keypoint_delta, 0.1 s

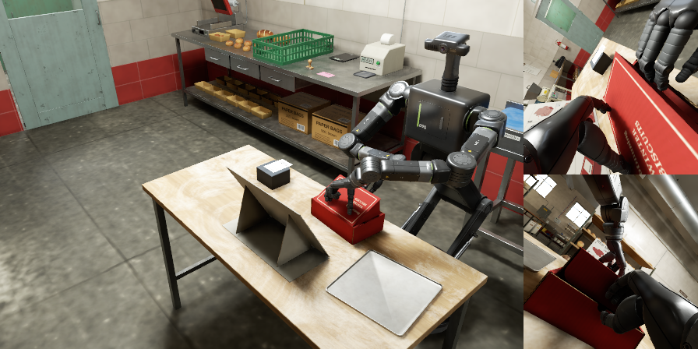R 376 965 1471, -60 71 -38, -59 -71 -39, 23, tips 15 27 124, 21 67 126, 4 63 124, -13 67 121, -28 69 109. L 264 949 1383, -21 97 -14, 58 1 -82, 96, tips 15 11 123, 21 -100 126, 6 -104 125, -10 -40 66, -21 -39 60. Base. Camera 1879, -2 50 86, 100 4 0

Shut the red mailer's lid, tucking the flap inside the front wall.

R501504501503503503498497499t500500500i500499500m500504502r500499500l500500500 L502510501495499509511502488t500500500i503509502m500500500r500500499l500500500 B500500500
